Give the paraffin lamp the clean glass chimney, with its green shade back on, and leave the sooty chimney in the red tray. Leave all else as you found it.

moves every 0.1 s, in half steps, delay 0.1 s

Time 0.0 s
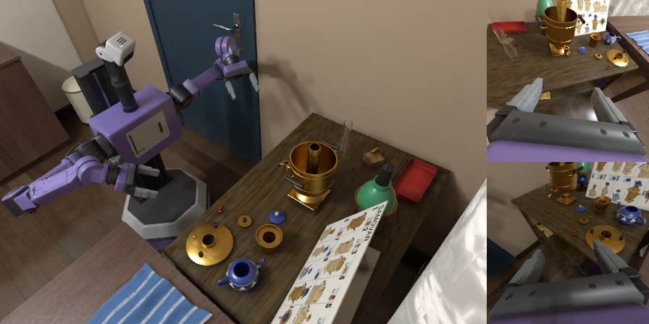C546 R407705430587549509514494401094e282711422 L486685526535559427409503459094e455710626

hold
B503500500
B512500500
B526500500
B539500500
B550500500
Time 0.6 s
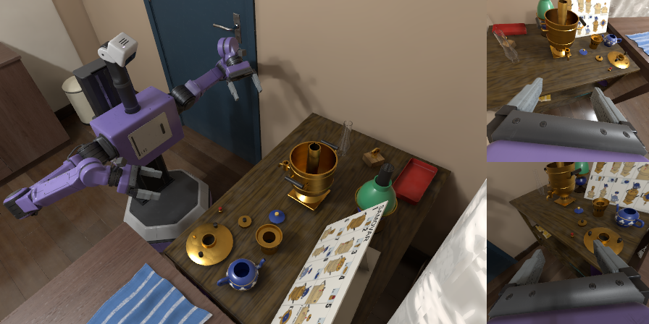C546 R411705426587549509514494401094e286711419 L490685522535559427409503459094e459710623

B558500501
B565500501
B569500501
B570500500
B567500500
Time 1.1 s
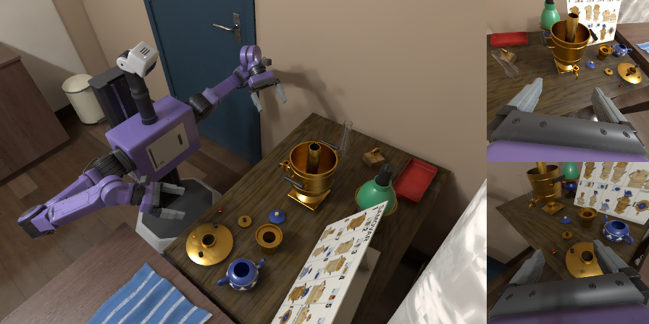C546 R435705405587549509514494401094e308711400 L514685502535559427409503459094e481710604

B562500500
B555500500
B547500500
B535500500
B522500501
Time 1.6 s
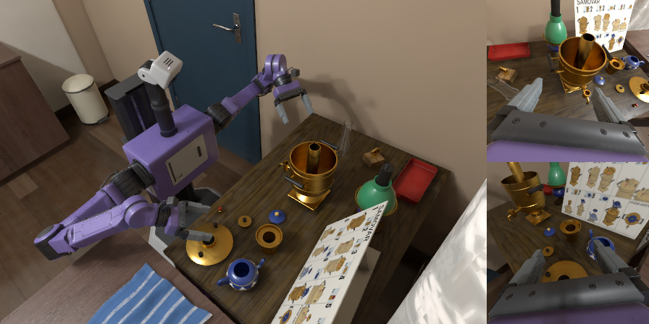C546 R457705386587549510514494401094e331711380 L536685483535559427409503459094e504710584

hold
hold
hold
hold
hold
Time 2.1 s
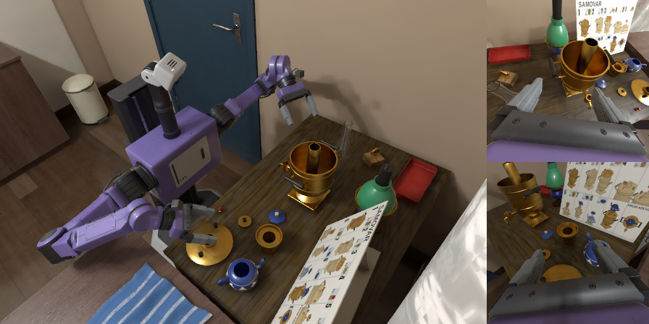C546 R460705384587549510514494401094e335711376 L538685481535559427409503458094e508710581

L500500500
R498494501 L498494501
R500484500e500486500 L500484500e500486500
R500472500e500472500 L500472500e500472500
R500460500e500458500 L500460500e500458500
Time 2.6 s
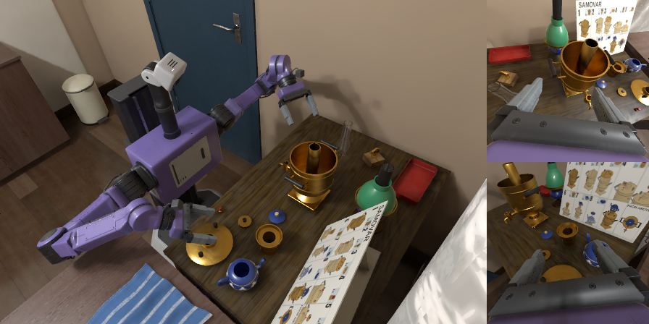C546 R460703384587549510514494401094e335710376 L539683481535559427409503458094e508708581

R500450500e500450500 L500450500e500450500
R500438500e502444499 L500438500e502442499
R500434500e503440497 L500434500e502436496
R500436500e502440499 L500436500e502438499
R500438500e500440500 L500438500e502438499
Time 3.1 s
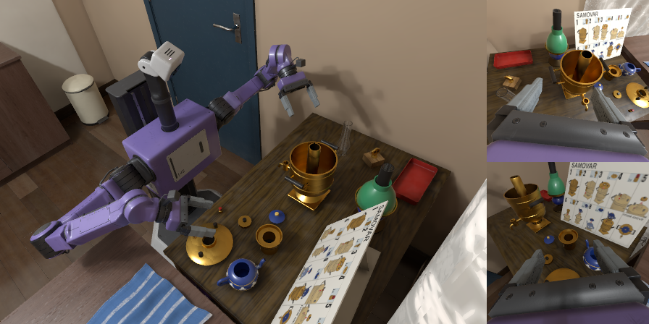C546 R460693384587549510514494401094e336702376 L539673481535559427409503458094e508700581

R500440500e500440500 L500440500e500440500
R500440500e500440500 L500440500e500440500
R500440500e500440500 L500438500e500440500
R500442500e500442500 L500442500e500442500
R500442500e500442500 L500440500e500442500
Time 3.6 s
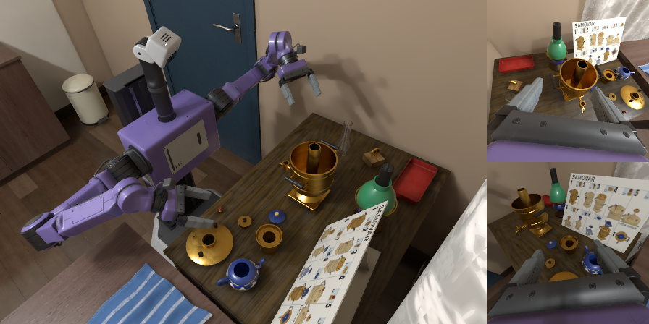C546 R460680384587549510514494401094e336687376 L539660481535559427409503458094e508686581

R500444500e500444500 L500444500e500444500
R500444500e498444501 L500444500e500444500
R500442500e500444500 L500444500e500444500
R500444500e500444500 L500444500e500444500
R500444500e500444500 L500442500e500444500
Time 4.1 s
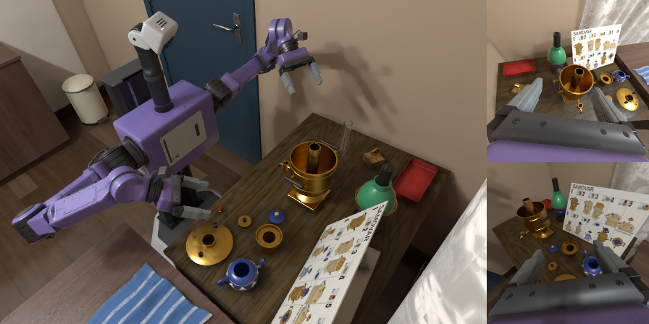C546 R460670384587549510514494401094e336679376 L539650481535559427409503458094e508677581

R500446500e498446501 L498446501e500444500
R499444498e500444500 L500446500e500444500
R500444500e498444501 L500446500e498444501
R500442500e500442500 L500442500e500442500
R500442500e500442500 L500442500e500442500
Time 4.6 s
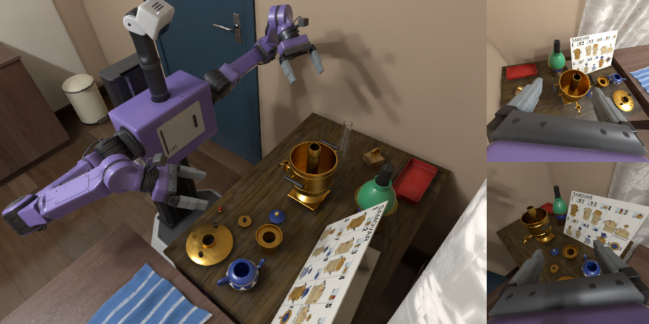C546 R460659384587549510514494401094e336668376 L539639481535559427409503458094e508666581

R500444500e500444500 L500442500e500444500
R500446500e500446500 L500446500e500444500
R500446500e498446501 L500446500e500446500
R500448500e498446501 L499448498e498448501
R500454500e497448503 L500454500e498452501
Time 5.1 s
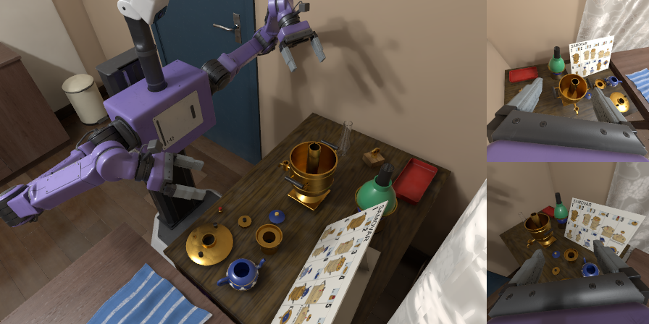C546 R460648384587549510514494401094e336657376 L539628481535559427409503458094e508655581

R500464500e497458503 L500464500e498462504
R500478500e497472503 L500478500e498474504
hold
hold
L500498500
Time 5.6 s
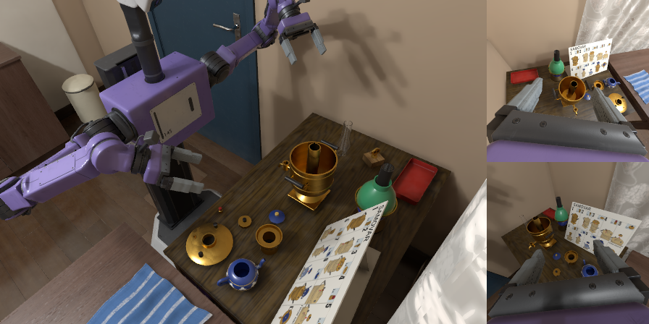C546 R460643384587549510514494401094e335649376 L538623481535559427409503458094e508648581

hold
hold
B500500497
B500500487
B500500472
R496498498 B500500456
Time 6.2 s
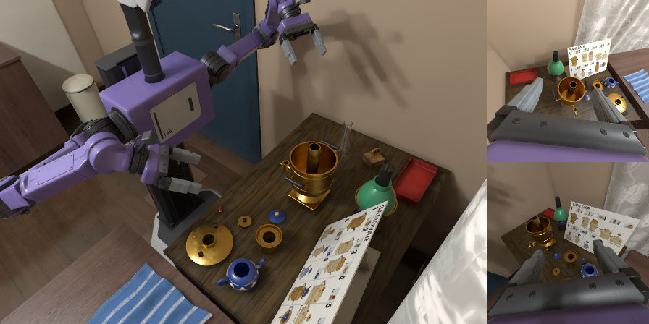C546 R458643383587549508512494401094e334649377 L538623479533559427408503460094e508648580

L497498497 B500500443
L497498497 B500500433
L497498497 B500500426
B500500422
L499500498 B500500421
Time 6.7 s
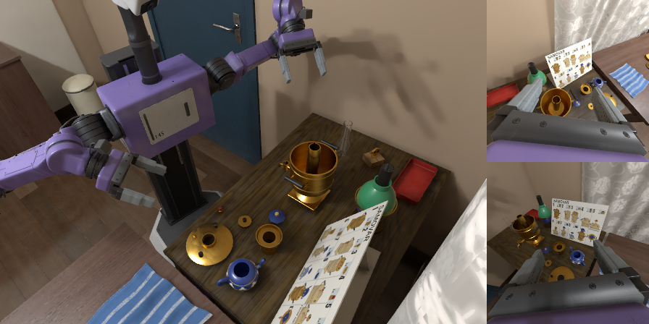C546 R432642374586549489491494401094e312649393 L531623449517559421402503481094e523647557

R497500500 B500500424
B500500429
B500500438
R501500502 B500500449
B500500463
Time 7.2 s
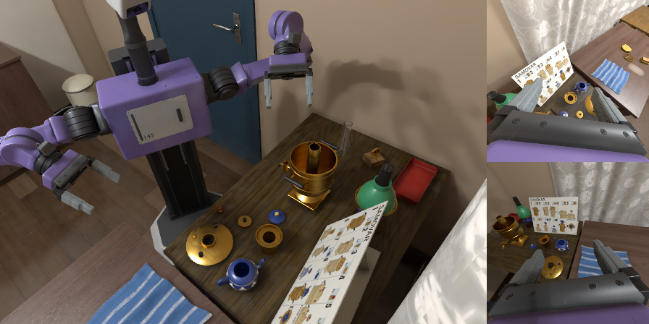C546 R401643371581549468466494406094e289649420 L516623419497559420400503506094e536647524

L503500503 B500500478
R504498499
R506498500 L504500505
hold
hold
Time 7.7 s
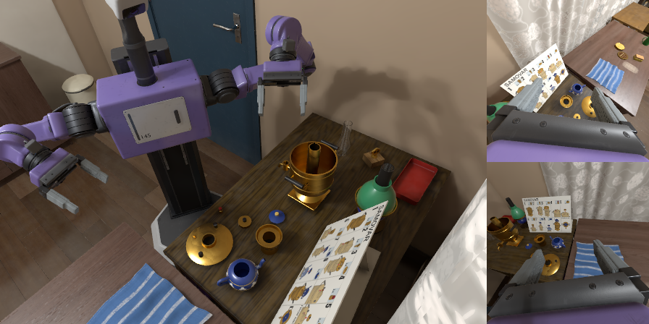C546 R395642371579549464461494408094e284649428 L512623413493559420401503511094e537648515

R500500500 L500498500
hold
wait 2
L521516500501498502500
L543532500503494500500
L574556500508484503500
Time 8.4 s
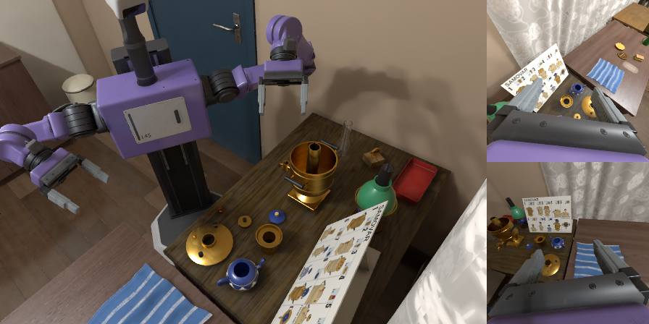C546 R395642371579549464461494408094e284649428 L513623413493559420401502511094e537649515

L592570499512474505497
L599576501516464510500
L598574503519460510500
L592570505522456510500
L589568505522456510496
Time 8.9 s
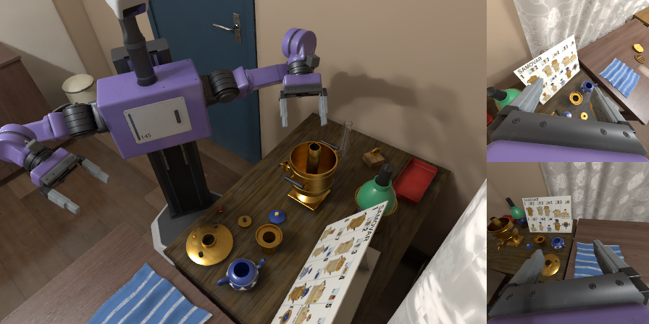C546 R395642371579549464461494408094e284649428 L531637414504566425400497492091e537655518

L589566505522454510500
L589566505522454510500
L589568505523454512500
L587566506522454510497
L587568506522454510500
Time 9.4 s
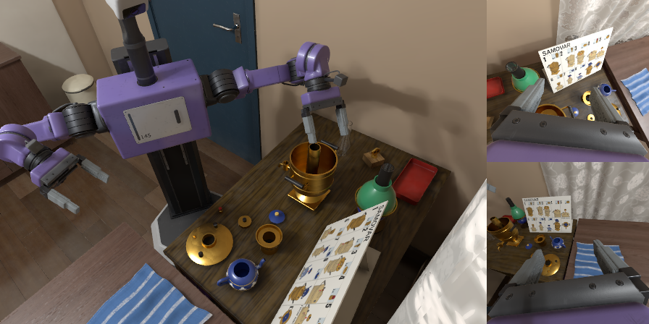C546 R395642371579549464461494408094e284649428 L546648415518576438407494464087e537655517

L586566508522456510500
L586566508522456510500
L586566508522456510500
L586566508522454510500
L587568509522456510500
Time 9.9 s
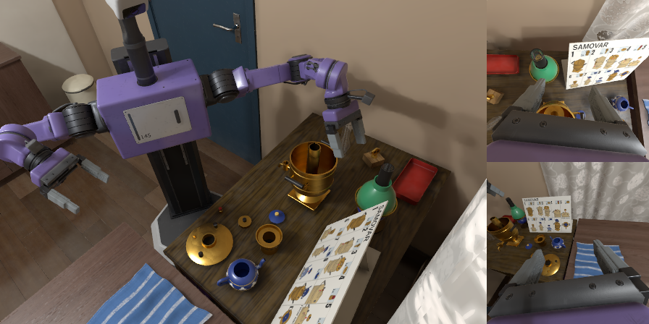C546 R395642371579549464461494408094e284649428 L563662416528586458422494437084e538651514

L590570506521460509500
L592572505517466507500
L582562503511476504500
L566550503507486502500
L541530501
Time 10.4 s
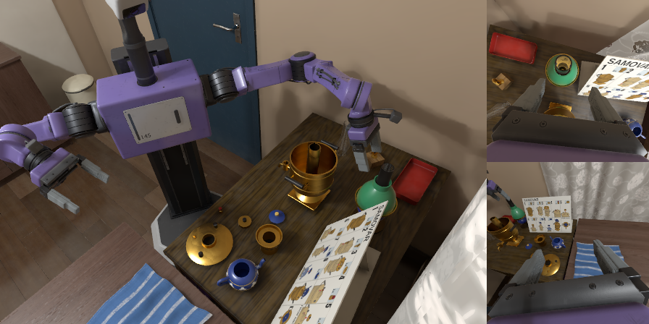C546 R395642371579549464461494408094e284649428 L581675417531592477441499419084e539646507

L520514501500498500500
hold
hold
hold
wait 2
L508514493500500500494
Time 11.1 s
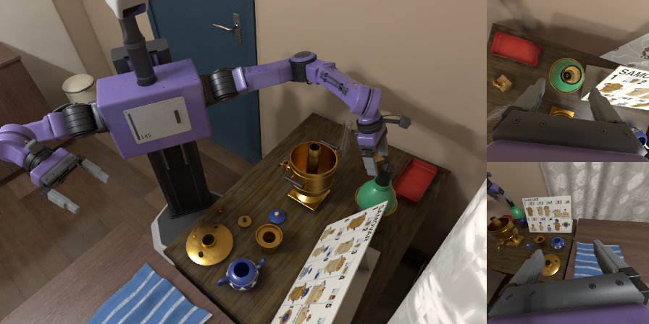C546 R395642371579549464461494408094e284649428 L586679418531593479444500417084e539645506

L514530488
L521550482e503506482
L524562479500500500494
L525568481
L522566483
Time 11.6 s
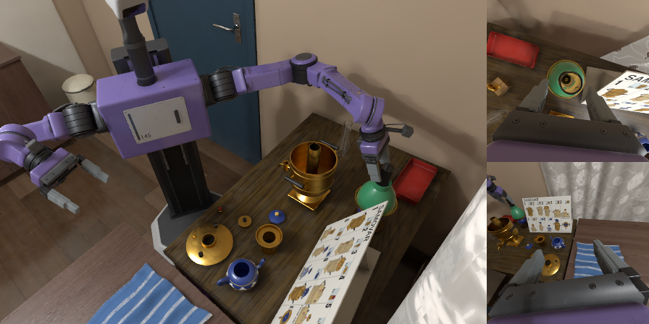C546 R395642371579549464461494408094e284649428 L589687415531593479444500417072e539645503

L519558486
L515548490
L510530494
hold
hold
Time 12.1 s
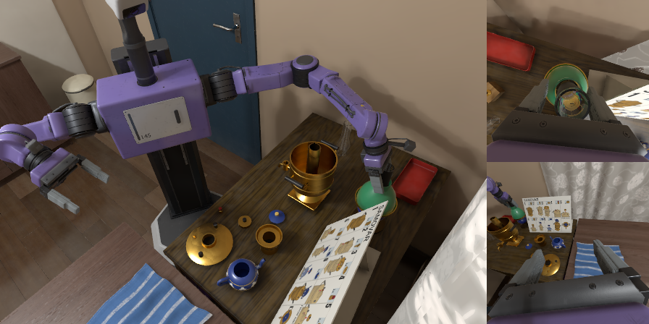C546 R395642371579549464461494408094e284649428 L593697412531593479444500417072e539646500

L500500500500500500494
hold
L500500500500500500494
hold
L500500500500500500494
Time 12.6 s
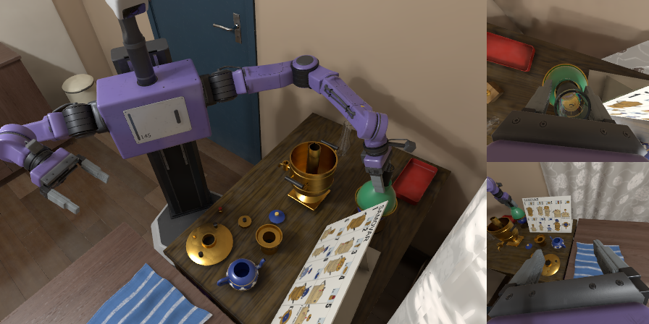C546 R395642371579549464461494408094e284649428 L593697412531593479444500417060e539646500

hold
L500500500500500500494
hold
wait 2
L500474500500500500494
L500448500
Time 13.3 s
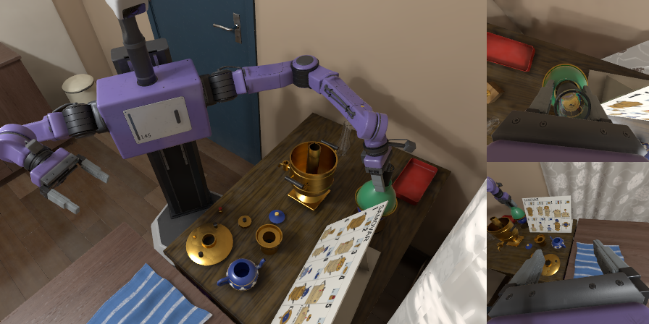C546 R395642371579549464461494408094e284649428 L593697412531593479444500417052e539646500

L500416500
L497396500
L497386500
L497382500
L497378503
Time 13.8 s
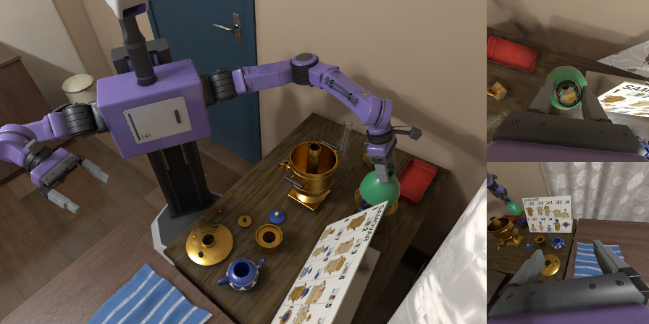C546 R395642371579549464461494408094e284649428 L593683412531593479444500417052e539643499

L494372508499498498500
L484366522499494498500
L475366538499492498500
L467384563500488500500
L463412585500486500500
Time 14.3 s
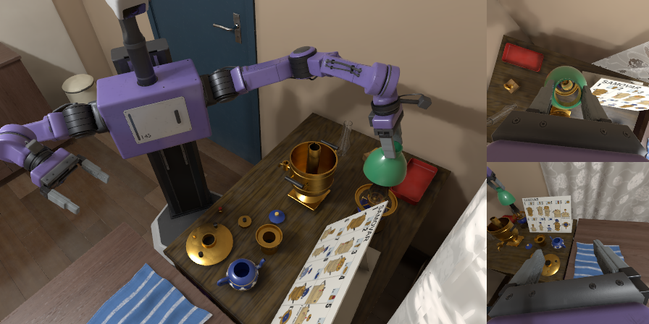C546 R395642371579549464461494408094e284649428 L591658415531593479445500416052e537635497

L473462606500484500500
L485512614500484500500
L505562610501482502500
L519596598501482502500
L530620580501482502500
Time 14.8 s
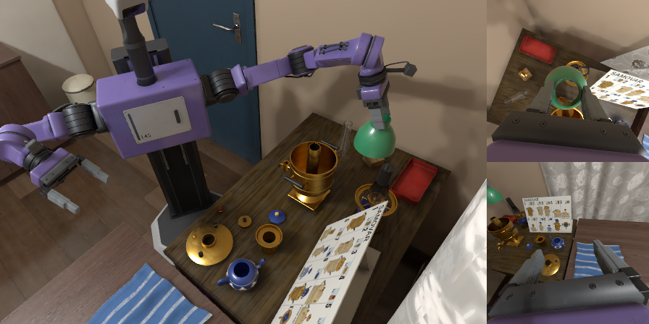C546 R395642371579549464462494408094e284649428 L587652436534592483455500411052e538647512

L535630568501482502500
L537636555501482502500e484588546
L539638548501482502500e480574544
L537640539500482500500
L536642535500482500500
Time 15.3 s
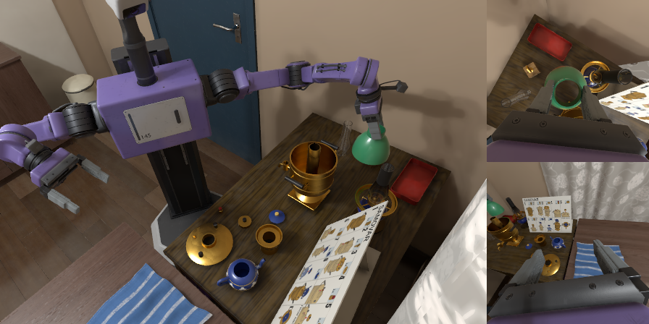C546 R395642371579549464461494408094e284649428 L594678448535593487466500406052e535664521

L532642528500482500500
L528644523502482499500
L524644519500486500500
L519642513500490500500e488530510
L512626508500494500500
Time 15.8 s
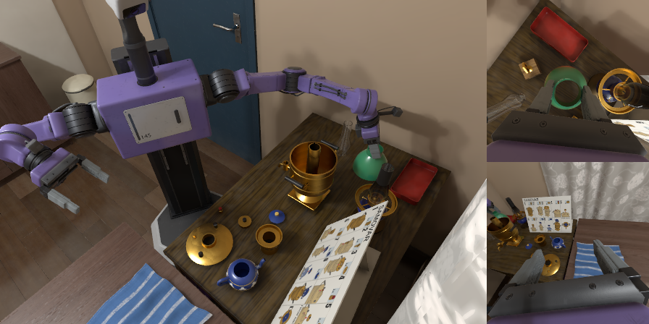C546 R395642371579549464461494408094e284649428 L599703452536593491477500403052e532670525

L507606505
L501582502
L498562501
L498538501
hold
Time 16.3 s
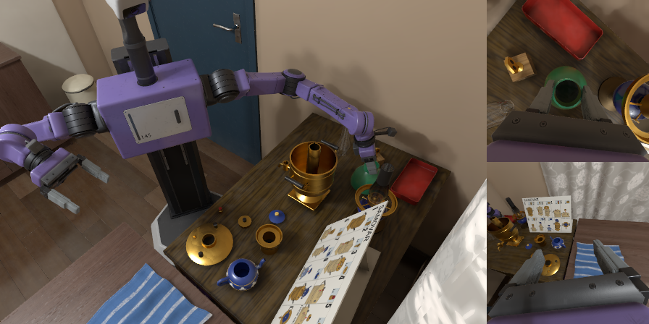C546 R395642371579549464461494408094e284649428 L601724454537593493480500402052e531673525

hold
L499500498500498500500
hold
hold
hold
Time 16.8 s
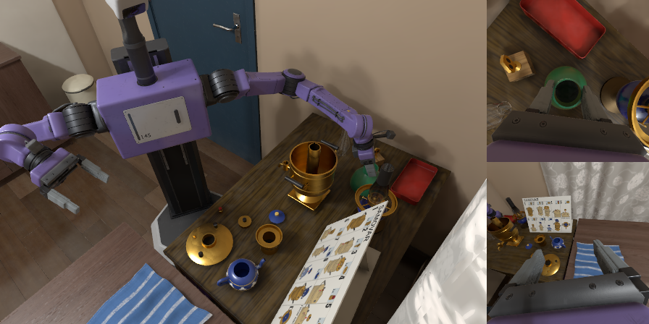C546 R395642371579549464461494408094e284649428 L601727454537593493480500402052e531673525

L500502500500500500523
hold
hold
hold
hold
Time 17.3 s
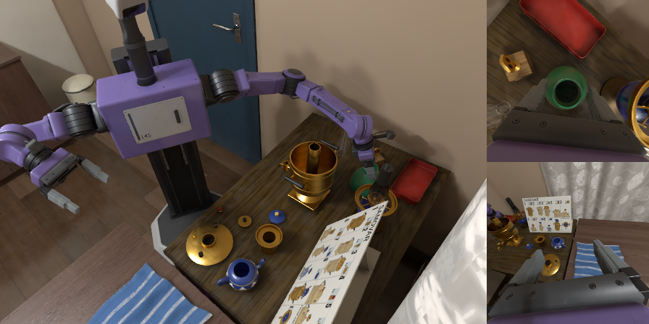C546 R395642371579549464461494408094e284649428 L601727454537593493480500402075e531673525

hold
L491474502
L483446502e492510509
L473408497500500497500e492508512
L469382492499500496500
L469364482498500491500
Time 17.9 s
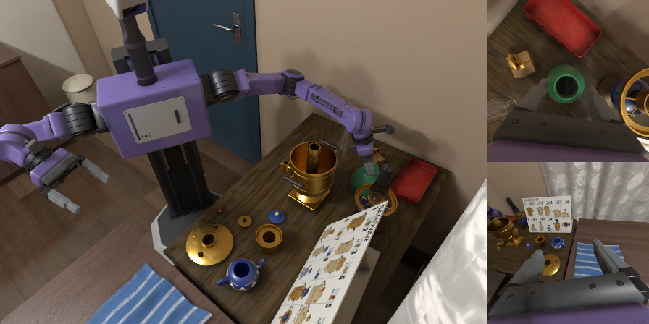C546 R395642371579549464461494408094e284649428 L598718454537592492480500402075e530674526

L469358471498500491500
L472358458498500489500
L473360447498500489500
L475366434498500489500
L474374422498500489500
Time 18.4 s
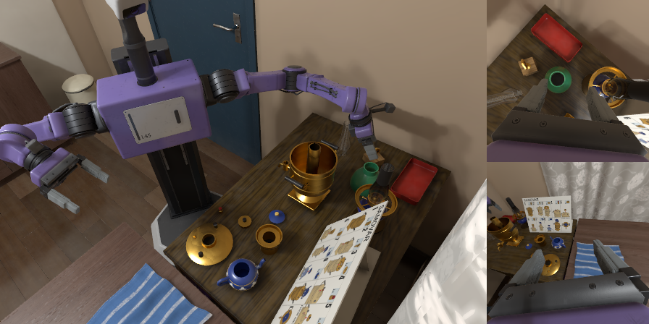C546 R395642371579549464461494408094e284649428 L593691447544590491480500402075e533668524

L474386406498500489500
L472404392498500489500
L473434380498500489500
L476466378498500491500
L480496395
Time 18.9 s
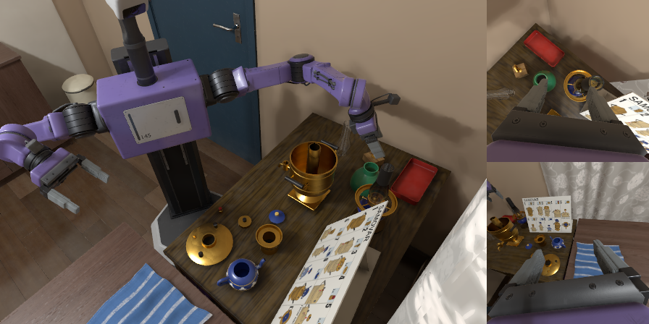C546 R395642371579549464461494408094e284649428 L588672427550586490480500402075e538650512

L486514420
L492518451499502498500
hold
hold
hold
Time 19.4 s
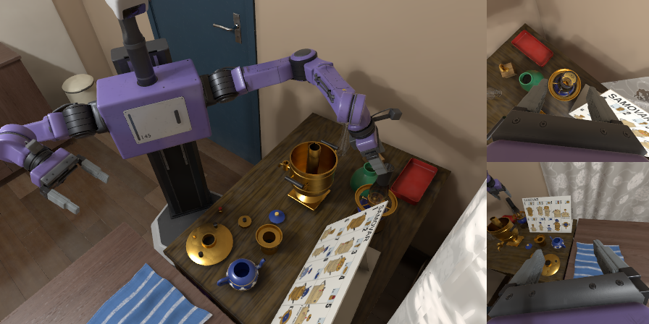C546 R395642371579549464461494408094e284649428 L586673414552585490480500402075e538640501

hold
hold
L500500500
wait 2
L511520498500500500494
L524542495
L539562493
L545570490500500500494
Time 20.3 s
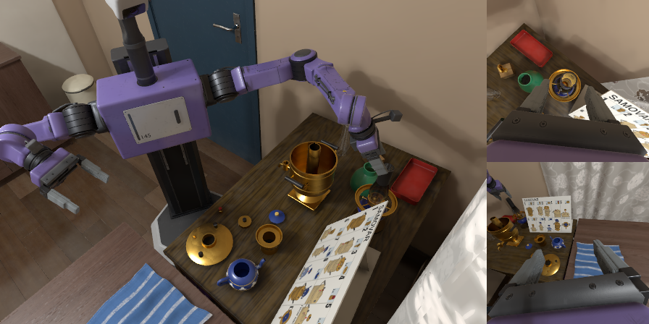C546 R395642371579549464461494408094e284649428 L587675414552585489480500402069e538641501

L543566492
L536556493499500498494
L523538496
L511520498499500498496
hold
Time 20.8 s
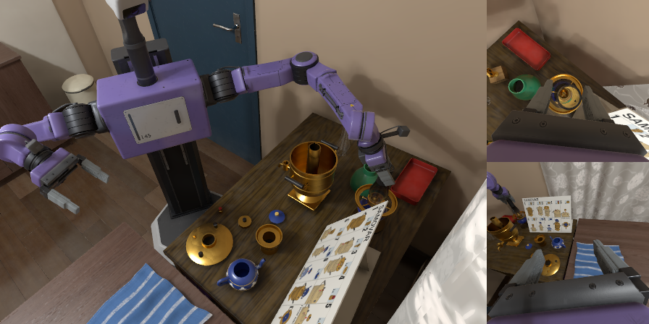C546 R395642371579549464461494408094e284649428 L595688413552585489480500402057e539642498

L500502500500500500494
hold
L500500500500500500494
hold
L500500500500500500494
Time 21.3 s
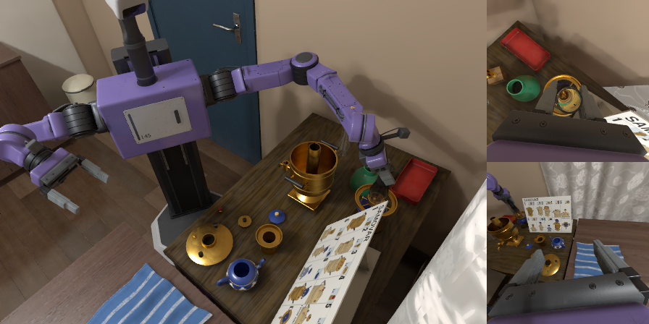C546 R395642371579549464461494408094e284649428 L595689412552585489480500402041e539642498

hold
L500500500500500500494
hold
L500500500500500500494
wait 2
L500478500
L500454500
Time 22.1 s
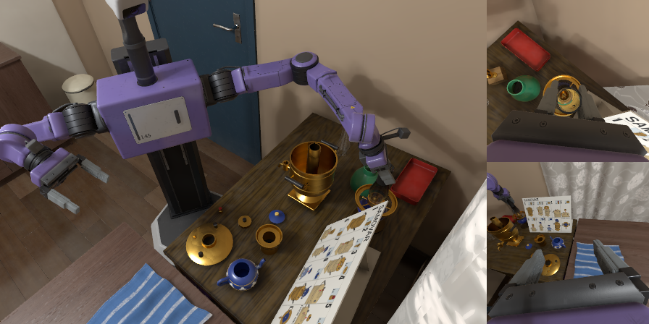C546 R395642371579549464461494408094e284649428 L595689412552585489480500402037e539642497

L507432505
L519426513
L545442530500502500500
L572464546500504500500
L594496559500506500500
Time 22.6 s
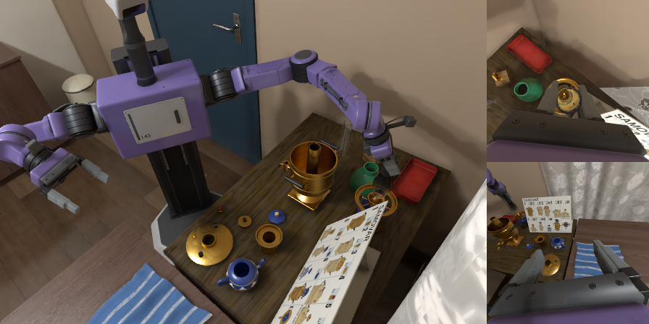C546 R395642371579549464461494408094e284649428 L598678414552585489480500402037e538640498

L605518566500508500500
L607536569500508500500
L607544569499510498500
L604554568499510498500
L602562565500510497500
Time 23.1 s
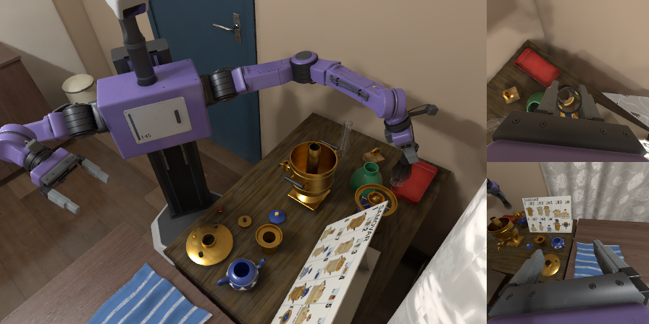C546 R395642371579549464461494408094e284649428 L617681426551585487475500403037e539642500

L596574562500508497500
L587584554500508497500
L571594545
L553598534499506498500
L532588522
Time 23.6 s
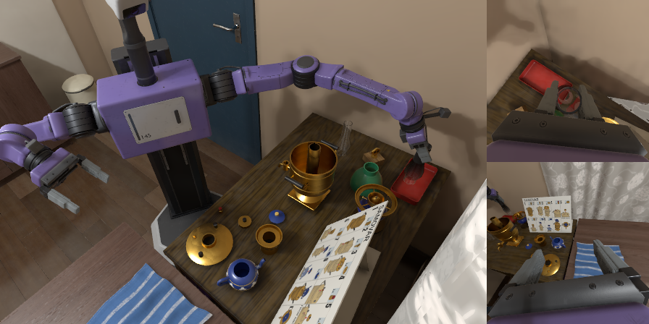C546 R395642371579549464461494408094e284649428 L635695438550585483469500405037e539646496

L518570511
L507544505
L501522502
hold
hold
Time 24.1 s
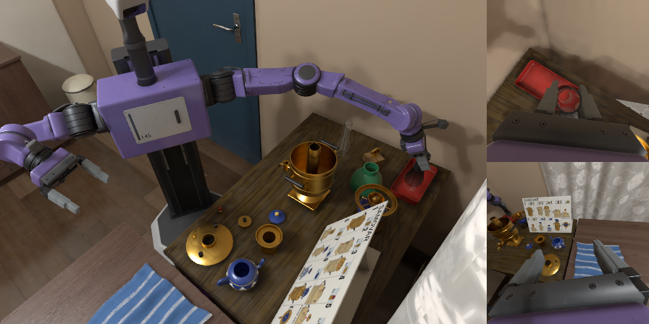C546 R395642371579549464461494408094e284649428 L639708441550585482468499405037e540650492

hold
L500514497503500500500
L502528496506500500500
L502538496
L500540497504500499500
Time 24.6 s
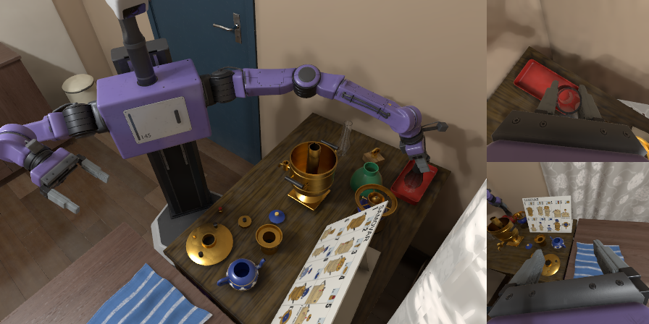C546 R395642371579549464461494408094e284649428 L639712440550585484468501405037e539651489

L499536498
L498528501
L500518500
hold
hold
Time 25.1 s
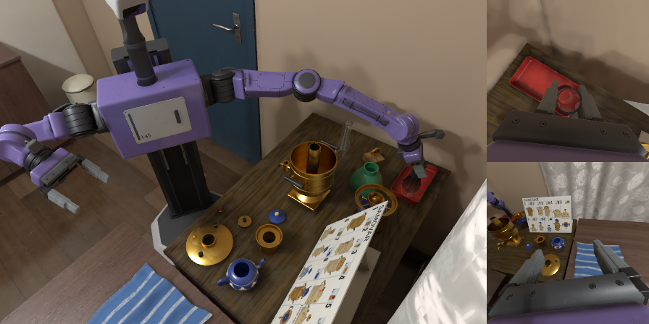C546 R395642371579549464461494408094e284649428 L639717440551585485468502405037e539653488

hold
hold
L500502500500500500525
hold
hold
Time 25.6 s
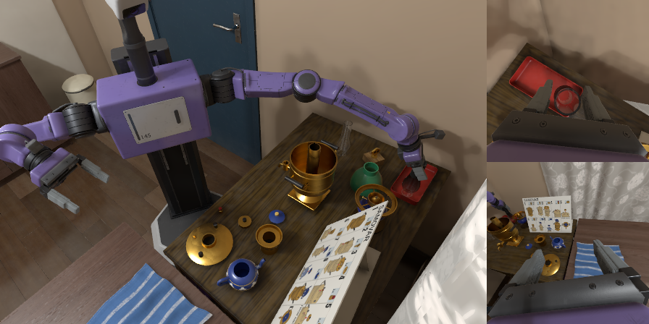C546 R395642371579549464461494408094e284649428 L639717440551585485468502405062e539653487

hold
hold
hold
hold
hold
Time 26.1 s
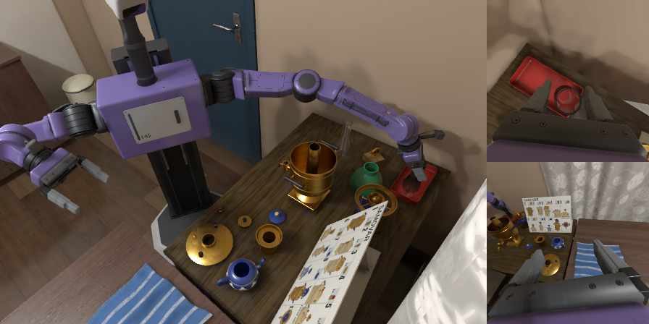C546 R395642371579549464461494408094e284649428 L639717440551585485468502405062e539653487

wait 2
L488478505
L472460511
L445446519500496503500e503482611
L417446530500490506503
L394456542498478507500
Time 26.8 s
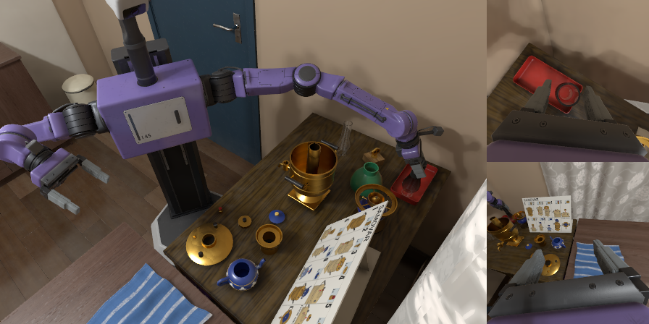C546 R395643371579549464461494408094e284649428 L636713441550585485468502405062e540650495

L381466553498468507500
L376476568498458510503
L377482578499452511505
L381484592499450514500
L388488603499448514503
